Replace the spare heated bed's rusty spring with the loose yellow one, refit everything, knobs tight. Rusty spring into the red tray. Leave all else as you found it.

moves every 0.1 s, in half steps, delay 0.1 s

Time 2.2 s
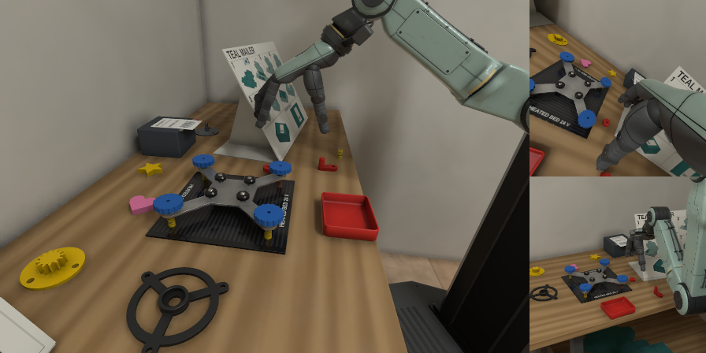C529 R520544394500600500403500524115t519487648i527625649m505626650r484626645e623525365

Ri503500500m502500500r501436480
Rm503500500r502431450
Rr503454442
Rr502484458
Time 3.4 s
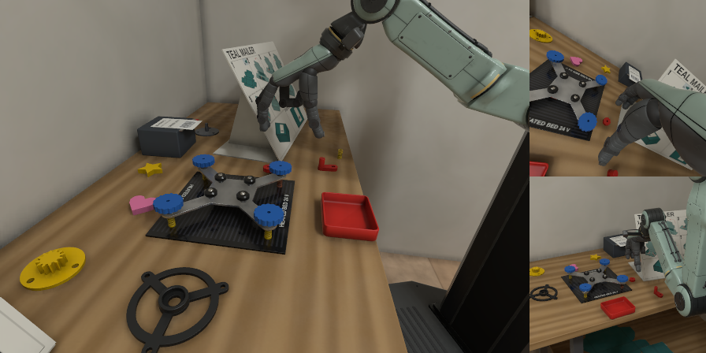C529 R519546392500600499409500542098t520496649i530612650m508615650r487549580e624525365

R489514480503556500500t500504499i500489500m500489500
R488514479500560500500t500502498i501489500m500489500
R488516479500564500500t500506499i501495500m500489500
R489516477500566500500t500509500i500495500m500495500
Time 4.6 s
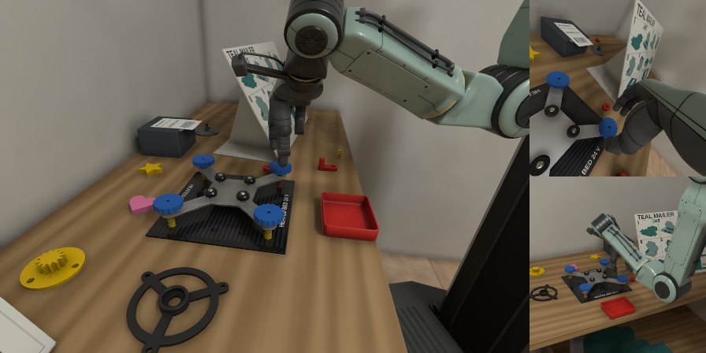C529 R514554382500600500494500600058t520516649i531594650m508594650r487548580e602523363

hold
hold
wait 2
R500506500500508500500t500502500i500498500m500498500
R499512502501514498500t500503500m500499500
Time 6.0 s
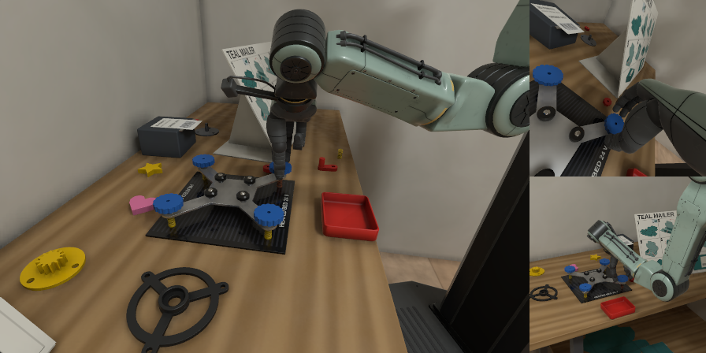C529 R514562382500600500508500600051t519521649i530591651m508591650r487549579e599523363

hold
hold
Rt500503500i500497500m500498500
R500500500500498500500t500506500i500493500m500495500
R500500500500494500500m500495500
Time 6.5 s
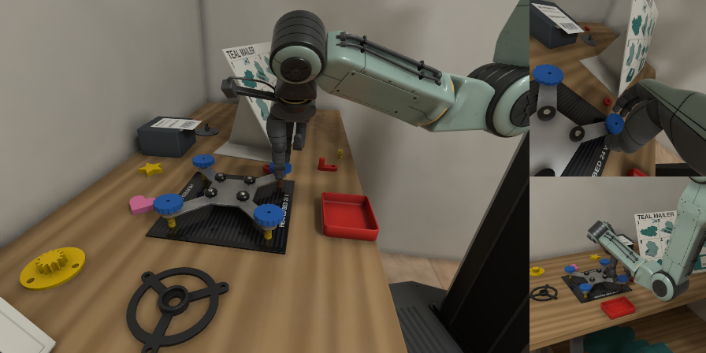C529 R514562382500600500508500600049t519522649i530590651m508590650r487549579e599523363

R500500500500486500500t500505500m500495500
R500500500500456500500t500505499i500497499m500499499
R502500501500426500500t501512497i500494498m500497498r500500497
R503500502499418502500t501518496i499491498m500493498r500500496
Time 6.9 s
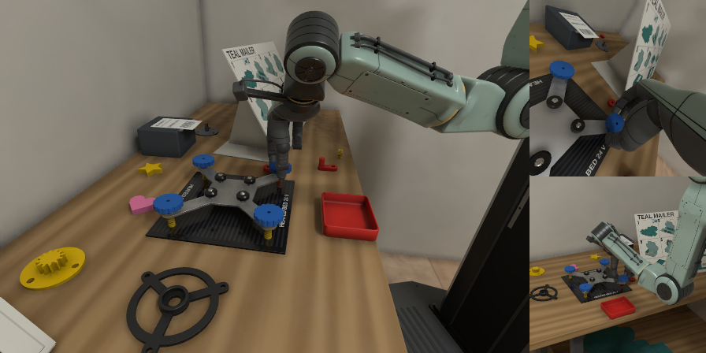C529 R514563382501600500491500600042t520525649i530585650m508586650r487549579e604523363

R502500501499420502500t501518496i499492498m500493498
R502498501499424502500t500519496i499491498m500492498r500500497
R500498503500432503500i499490498r500500497
R500498503500438503500r500500497
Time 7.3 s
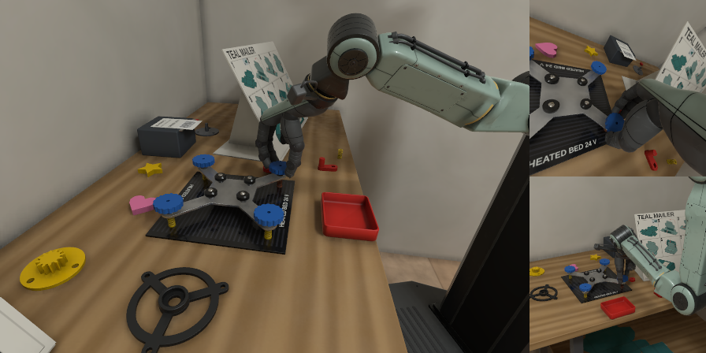C529 R514563382501600500436501577039t521526648i531584650m508585649r487549575e620525366

R500498503500440500500i499491498r500501497
R500498503500442500500t499519496m500493498r500501497
R500498503499442502500
R500498503499444502500t499517496i499492498m500494498r500501497
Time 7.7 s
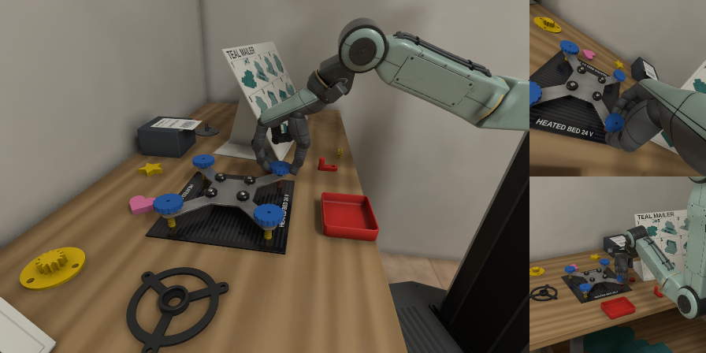C529 R514563382501600500406501535039t521526649i531584650m508585649r487550571e627525365

R500498503499444502500m500494499r500501497
R500498503499442502500t499516497m500495499
R499498502500442500500i499493499r500501499
R498500503500440500500
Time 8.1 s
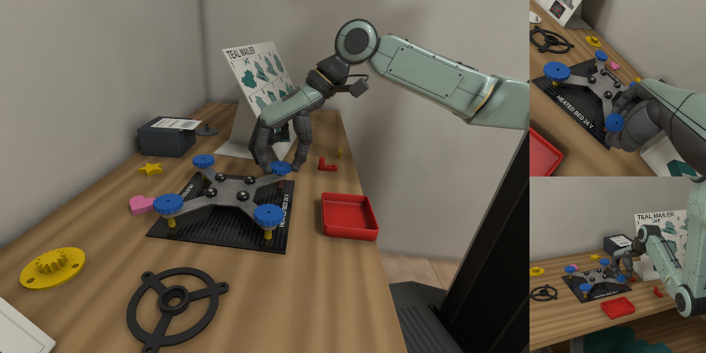C529 R515563382500600500400500493039t520527649i531584650m508585649r487551568e625525364

R498500503500436500500t499515497
R498498503498432499500t499514497
R498500503498426499500t499512498i499494499m500495499
R498500503498418499500t499511498m500496499
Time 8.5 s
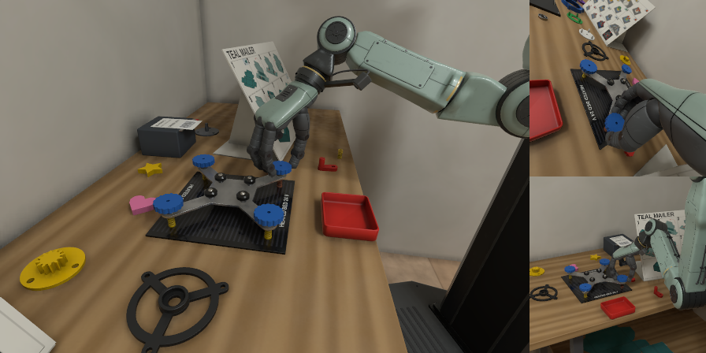C529 R515563382500600500416500446039t520526649i531584650m508585649r487551568e616525368

R498498503498412499500i499495499
R496500502498406499500t499510498
R496500502500410500500
R497498500498442499500
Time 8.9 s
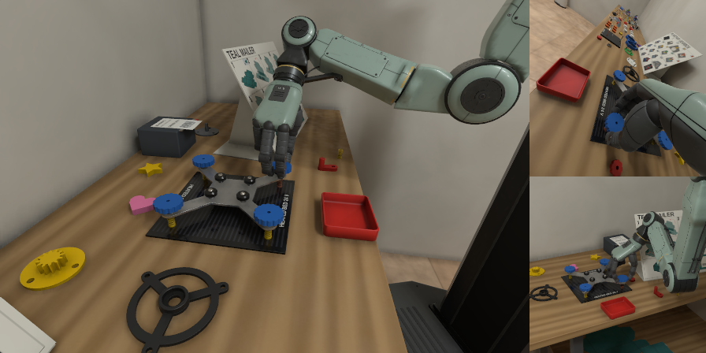C529 R515563382499600500468500405040t520526649i531584650m509585650r486551568e598522376

Rt498511498i499494499
Rt498512498
hold
Rt499509498i499495499m500497499
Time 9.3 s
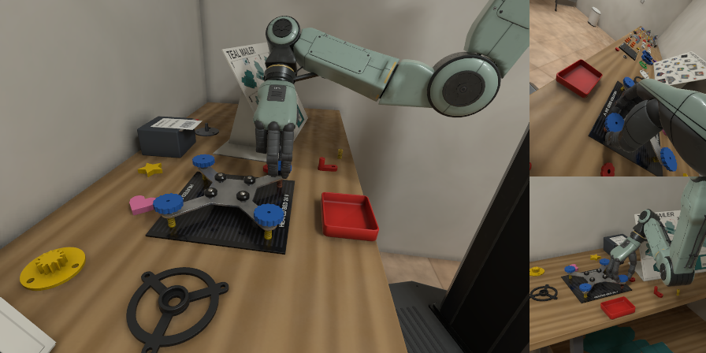C529 R515563382500600500485500401040t520526649i531584650m509585650r486551568e591520379

Rt500503500i500498500m500499500
R497500500500498500500t501500500i500501500m500501500
R497498500t500499500
R499496502501506498500i500501500m500501500
R499488502501536498500t499499500i500501500m500501500
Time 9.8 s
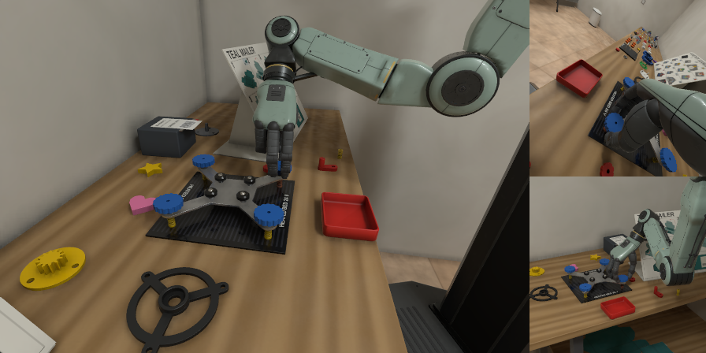C529 R514562382500600500485500401043t521524649i532586650m509587650r486551568e591520379

R500480500502564501500t500497500i500503500m500503500
R504478498509580501500t500496500i499506499m500504500r500499503
R507480497516584502500t499497500r500499506
R507486497522578501500i499503500r500499506
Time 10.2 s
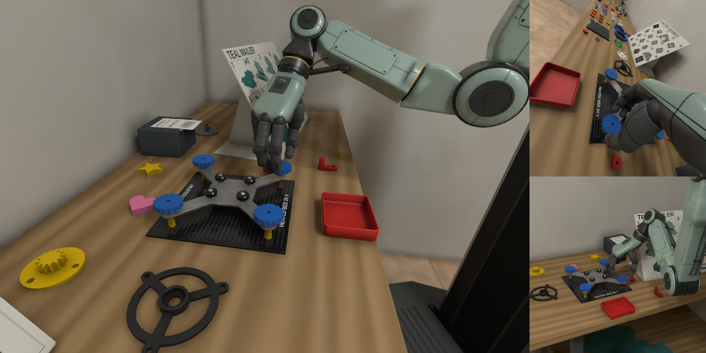C529 R515558382501600504440504420050t520521649i531590650m509590650r487551569e601523374

R505492496527570500500t499500500r500499507
R505496496530564496500i500499500r500499506
R507496497530560496500r500499505
R507496497528560498500
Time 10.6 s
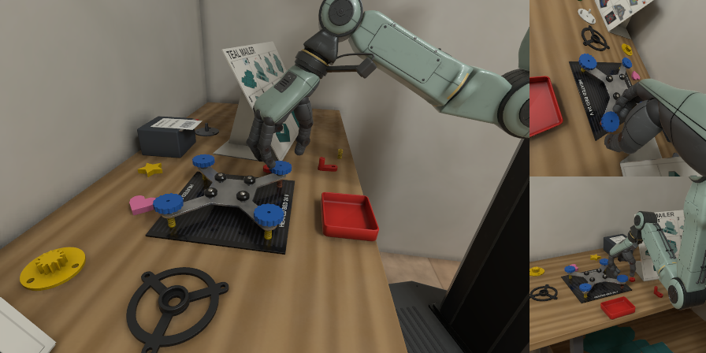C529 R516556382510597521408517464051t520521649i531591650m509591650r487549578e614525367

R506496499528560498500
R504496498527558497500
R503498500524548497500
R500504500513526499500
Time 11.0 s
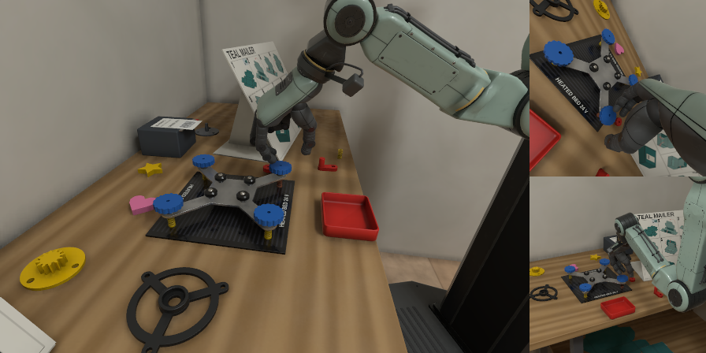C529 R518555383523591533403521511051t519521649i531591650m509591650r487549579e615525366

R500510500
R503512500
R502510497
R503508490
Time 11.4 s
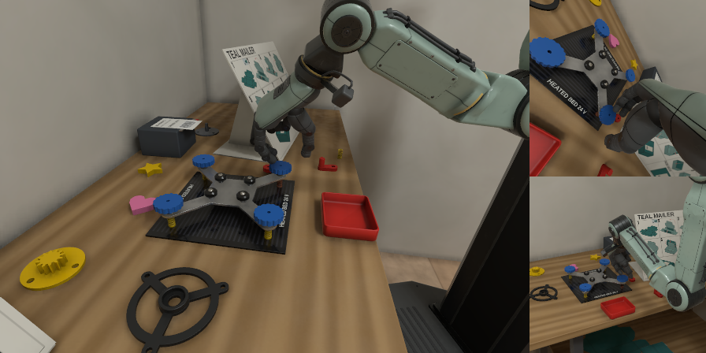C529 R518556383525590535404520518051t519521649i530591650m509591650r487549579e614525365

R504508481
R508508479
R513508482
R519506487i502502501
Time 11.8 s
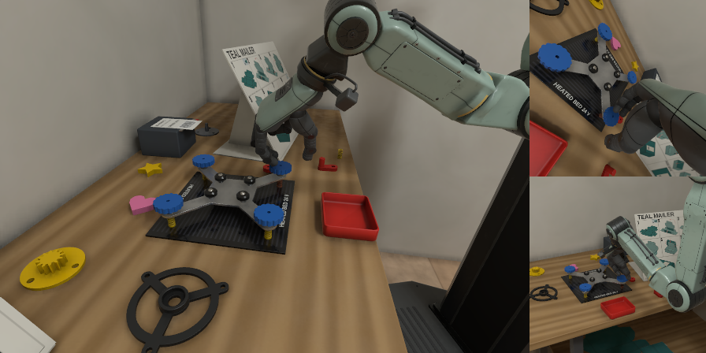C529 R519556379525590535404519518050t519521649i530590649m509591650r487549579e615525365

R523506492i502503501
R524508497
R522508503
R522508511
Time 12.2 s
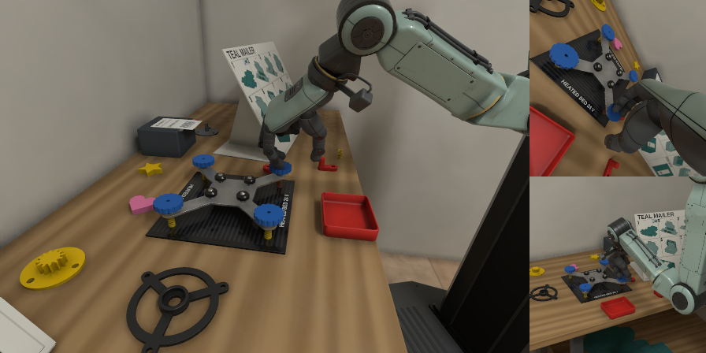C529 R522556378524591535403519518051t519521649i531591650m509591650r487549579e619525366

R518510513
R511510508
hold
hold
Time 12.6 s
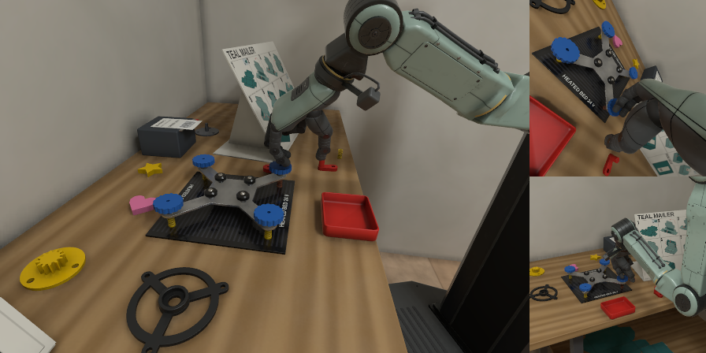C529 R525556380524591535403519518051t519521649i531591650m509591650r487549579e622525366

R506508509i501503501
R506508519
R503508524501500496500
R498508523
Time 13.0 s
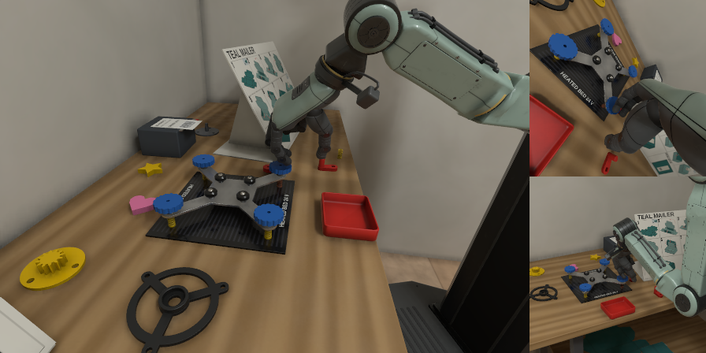C529 R526556382524591535403519518050t519521649i531589650m509591650r487549579e622525366

R491508520i500505501
R486508517i500506501
R482508512i500507501
R481506506i501508501
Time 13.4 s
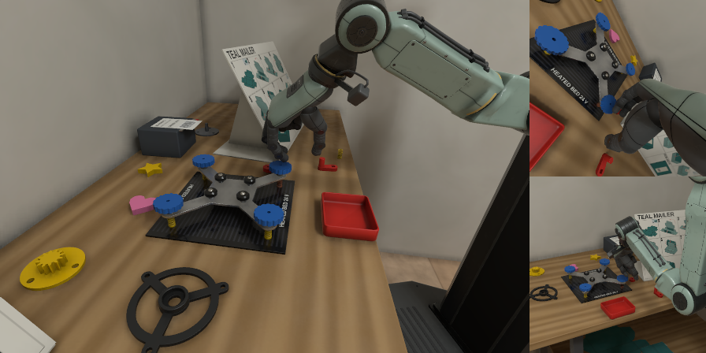C529 R523556386525590535404520518049t519521649i530588650m509591650r487549579e620525366

R480506498i501509501
R479506492i501510500
R482506487i502510500
R487506484i502510500
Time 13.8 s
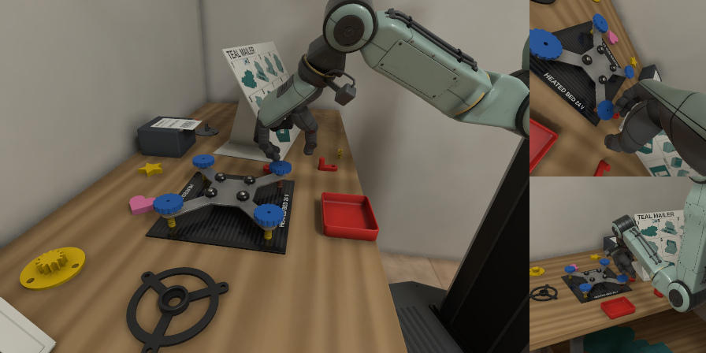C529 R519556385525590535404520518050t519521649i530589650m509591650r487549579e616525366

R492506480
R496506478i502509501
R503506478
R509506480
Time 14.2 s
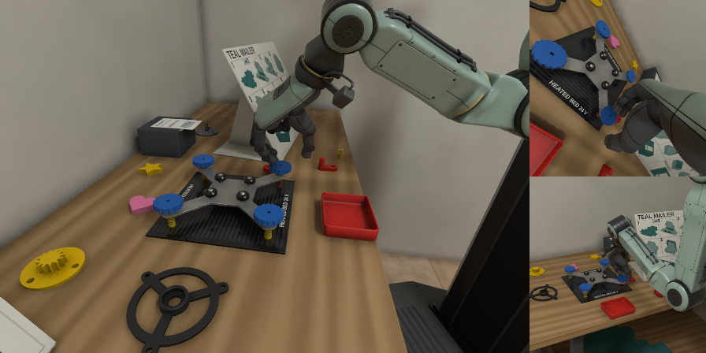C529 R518556381525590535404520518051t519521649i530591649m509591650r487549579e614525365

R514508483
R516508487i503507501
R520508492i503505501
R522508496i503503501
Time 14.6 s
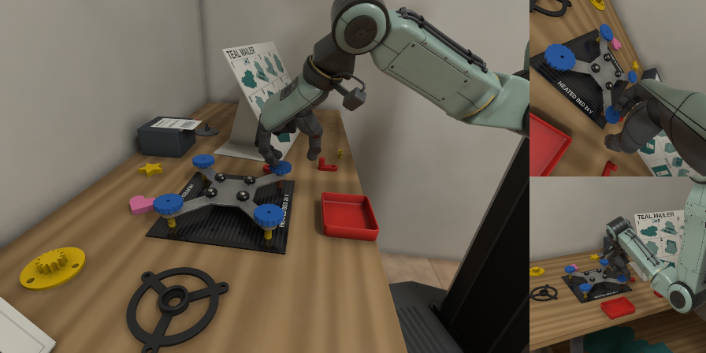C529 R521556378525590535404519519054t519521649i530596650m509591650r487549579e617525365

R522510503i503500500
R522512511i502498500
R519512518i501496500
R517512524i499495500
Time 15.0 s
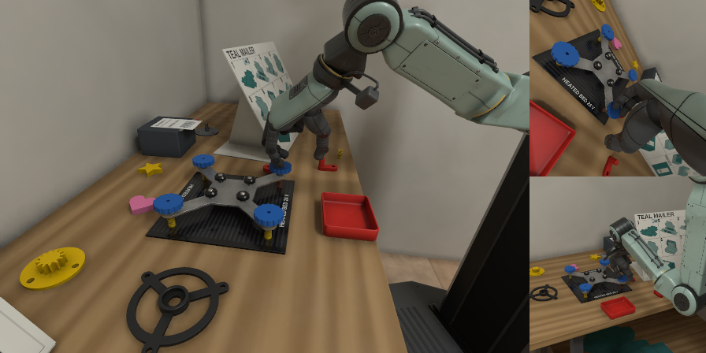C529 R524555379523591535403518517054t519521649i534596650m509591650r487549579e621525366

R507510527i498498500
R499510526
R492508521i499502501
R488506516
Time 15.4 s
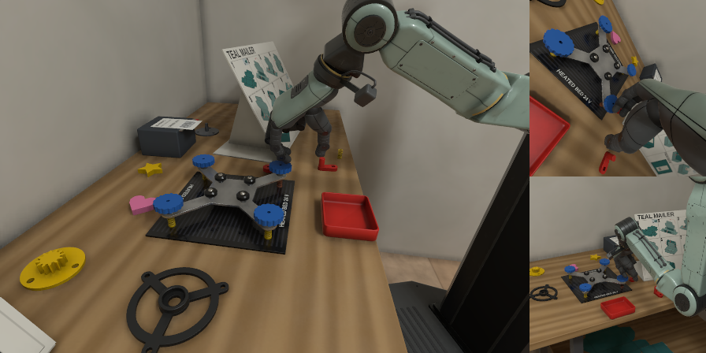C529 R525556384525591535404519518050t519521649i531589649m509591650r487549579e622525366

R484506513i499505501
R481506509
R479506502i500508501
R478506497i501508501
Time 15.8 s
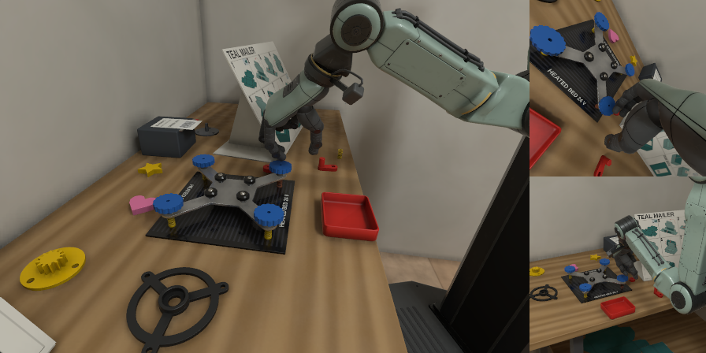C529 R522556386525590535404520518049t519521649i530587650m509591650r487549579e618525366

R481506489i501509501
R484506484i502510501
R489506480
R496506478i502510500
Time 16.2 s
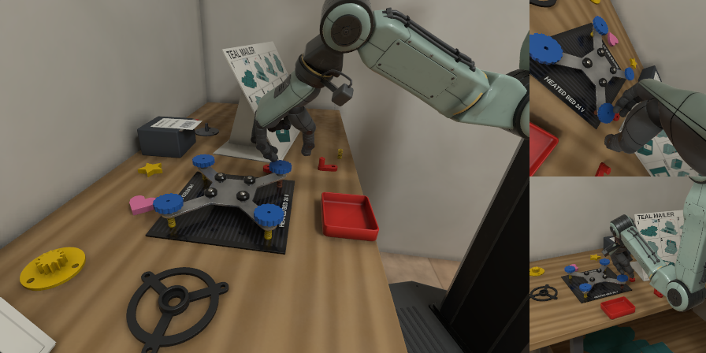C529 R518556384525590535404520518050t519521649i529589650m509591650r487549579e614525366

R503506478i503509500
R508508479i503509500
R513506482
R516506484i503507501
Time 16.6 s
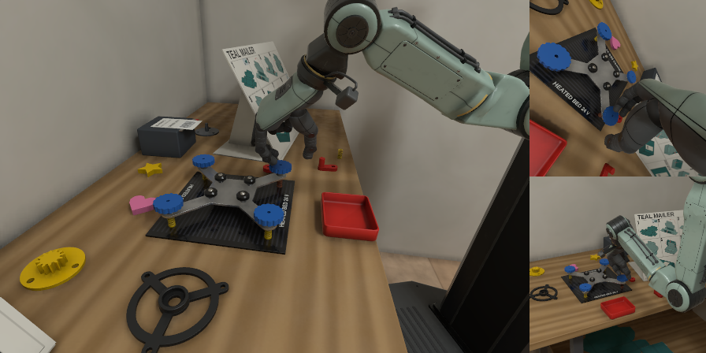C529 R519556380525590535404520519052t519521649i530592649m509591650r487549579e615525365

R517508490
R521508495i503504501
R523508502i503502501
R523510509i502499501
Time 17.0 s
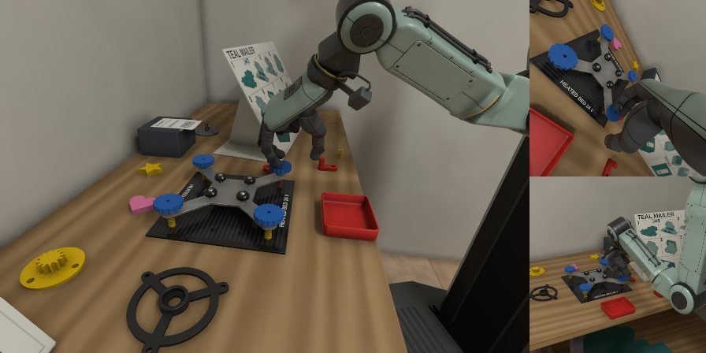C529 R523555378524590535403519518054t519521649i531598650m509591650r487549579e618525366

R520512517i501497500
R517512522i499495500
R511512525i498496500
R503510527
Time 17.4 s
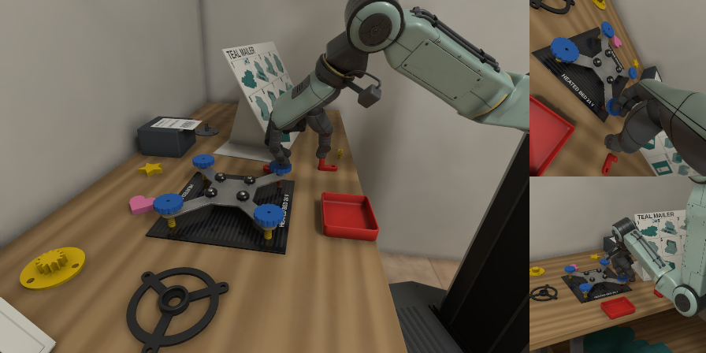C529 R526555381524591535403519517051t519521649i533591650m509591650r487549579e622525366

R495508524i499501500
R491508520
R485508514i499503501
R483506510i499505501
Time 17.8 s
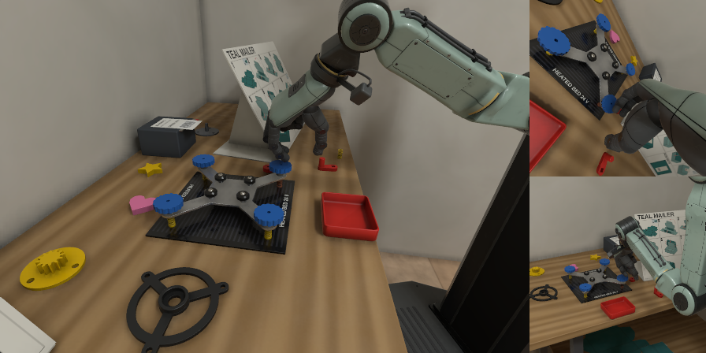C529 R524556385525590535404520518050t519521649i531588649m509591650r487549579e621525366

R479506505
R478506499i500508501
R480504493i501509501
R483504486i502510501
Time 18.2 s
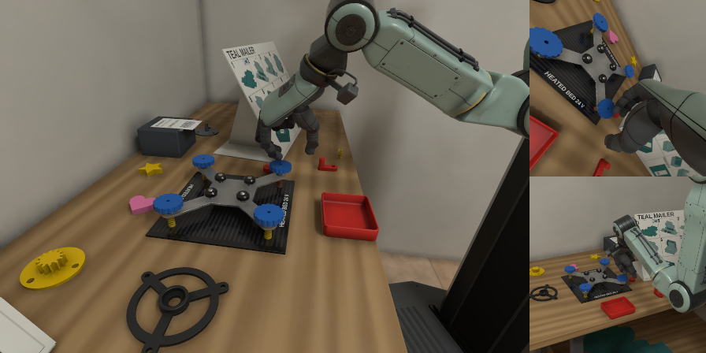C529 R520556386525590535404520518049t519521649i529587650m509591650r487549579e616525366

R487506481
R492506480i502509501
R501506478i503509501
R505506479
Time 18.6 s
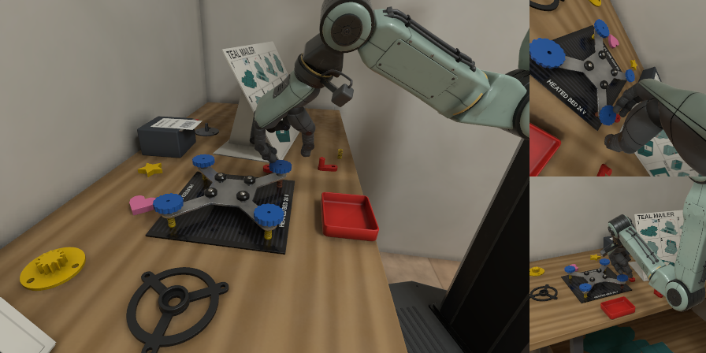C529 R518556382525590535404520518050t519521649i530590650m509591650r487549579e614524365

R509508480
R514508483i503508500
R519508487
R522508493
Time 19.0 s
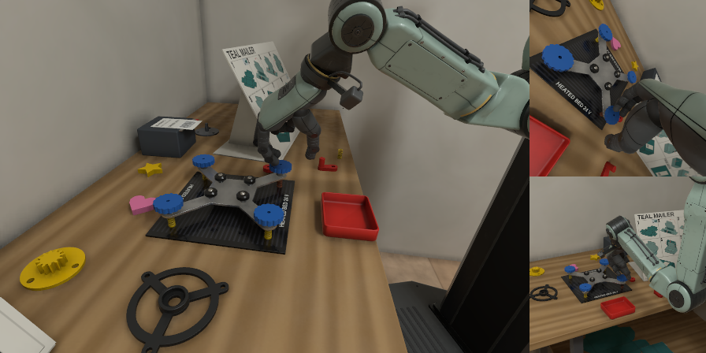C529 R520555379525590535404519519052t519521649i530594650m509591650r487549579e616525365

R523508499
R522508503i502501501
R515500506i502498501
R507492505499504494500i500495501
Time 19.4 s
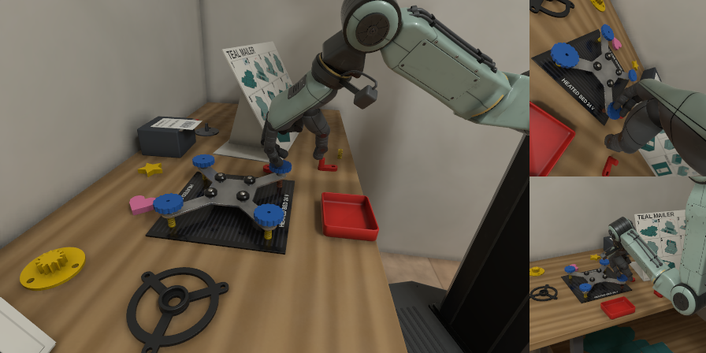C529 R524555378524591535403519518055t519521649i533600650m509591650r487549579e620525366

R495494507498524503500i499493500
R487496508497548515500i498495499
R483500507495564521500
R481502509494570525500
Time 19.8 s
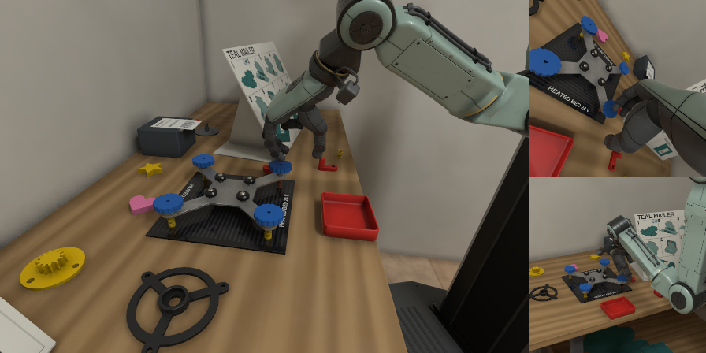C529 R523554380526593526410513541052t519521649i532592650m509591650r487549579e618525365

R481504509494574525500i499499500
R481504509494574525500
R481504509496574527500
R483502507496574527500
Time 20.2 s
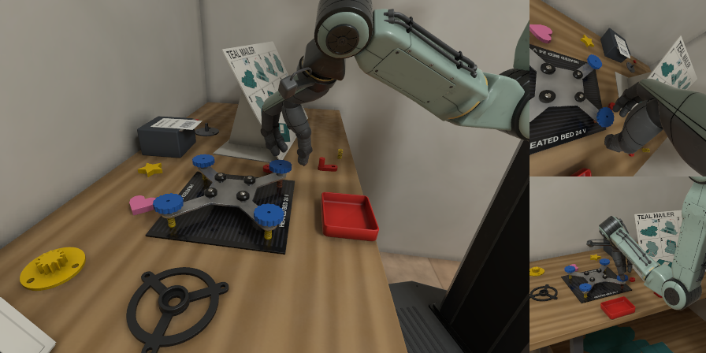C529 R518555381517598509445502583051t519521649i531591650m509591650r487549579e611524364

R485502507494570525500
R487504505495562521500
R490502503497540515500
R496500502498516506500
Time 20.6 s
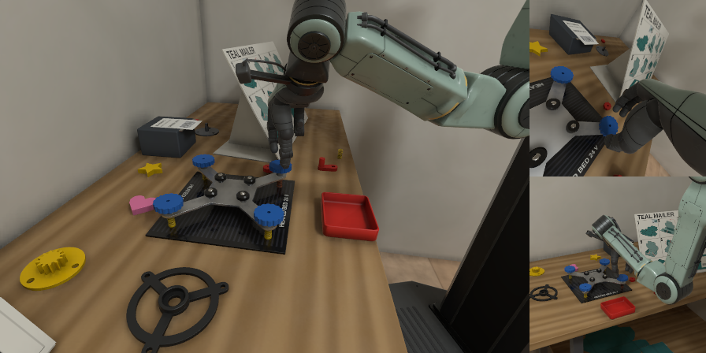C529 R515556382503600501487500599051t519521649i530591650m509591650r487549579e603523363

hold
hold
hold
R500506500
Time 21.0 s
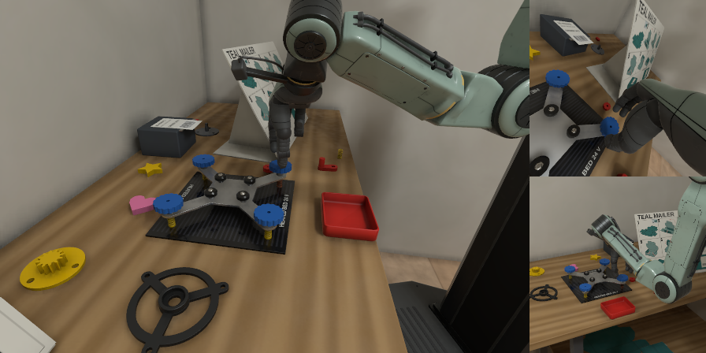C529 R514556382500600500494500600051t519521649i530591650m509591650r487549579e602523363

R500512500
R501516498500508500500
R501520498500516500500
R500522500500518500500
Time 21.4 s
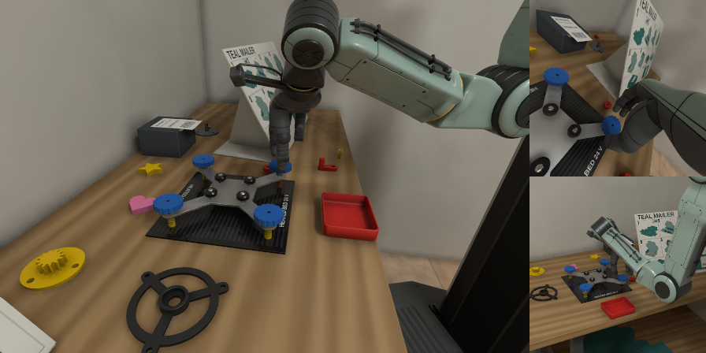C529 R514558382500600500498500600051t519521649i530591650m509591650r487549579e602523363

R500520500501516498500
R500510500500510500500
R500502500
R500500500500500500500
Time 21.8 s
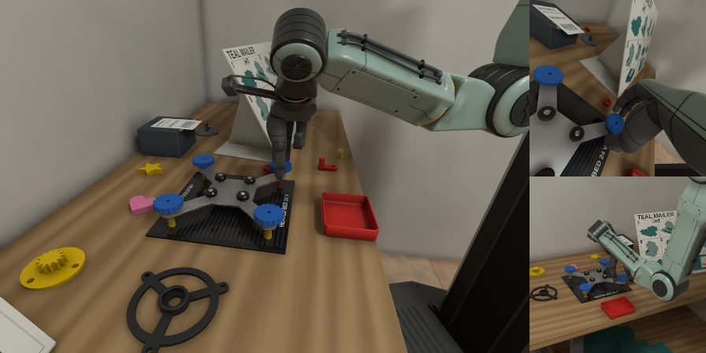C529 R514562382500600500508500600051t519521649i530591650m509591650r487549579e599523363

R500500500
Rt500502500i500498500m500498500
Rt500505500i500495500m500495500
R500500500500498500500t500505500
R500500500500494500500t500505500i500495500m500495500
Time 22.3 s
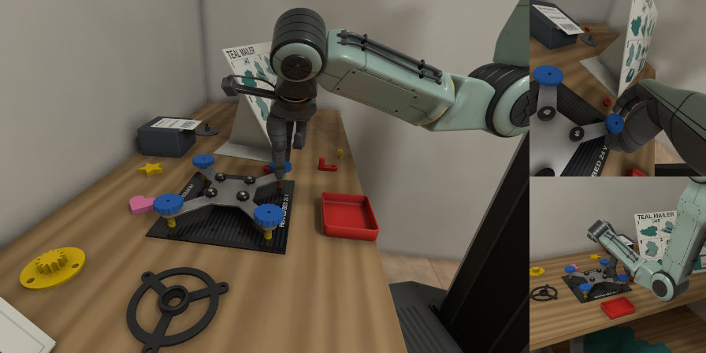C529 R514562382500600500508500600048t520523649i530589650m509589650r487549579e599523363

R500500500500486500500t500502500i501500500m499500500
R500500500500456500500t500509498i500497499m499497499r500500498
R500500500500426500500t501516497i499494499m499494498r500500496
R502498501500418500500t501518495i499492498m500492497
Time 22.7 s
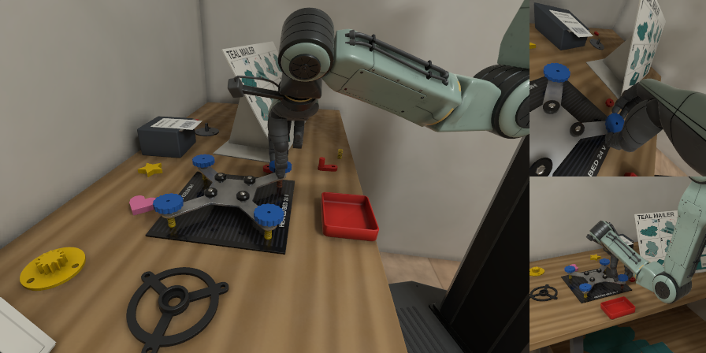C529 R514562382501600500491500600042t520525649i531586650m508586650r487549579e604523363

R503498502499420502500t501519496i499491499m500490498r500500497
R500500503499424502500t500519496r500500497
R500498503500432503500t499518496r500500497
R502498501500438503500r500500497
